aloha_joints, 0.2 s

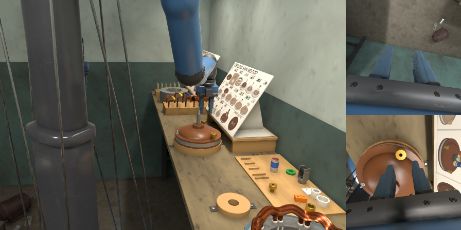R joints -13 25 71 -1 -95 154, 593 -100 134, 0 -1 -100, 63 -77 1, 33. L joints 44 -7 126 1 -103 -2, 348 458 217, 19 18 -97, -67 74 0, 40. Torso joints 845. Base. Camera -520 -591 515, 81 49 -32, 52 -85 2
[0.775, -0.120, 2.190, 0.014, -1.800, -0.029, 0.42, -0.231, 0.442, 1.232, -0.010, -1.659, 2.686, 0.35, 0.845, 0.000, 0.000, 0.000]

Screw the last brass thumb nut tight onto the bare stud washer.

[0.774, -0.120, 2.190, 0.014, -1.800, -0.028, 0.42, -0.204, 0.401, 1.306, -0.005, -1.696, 2.584, 0.43, 0.845, 0.000, 0.000, 0.000]
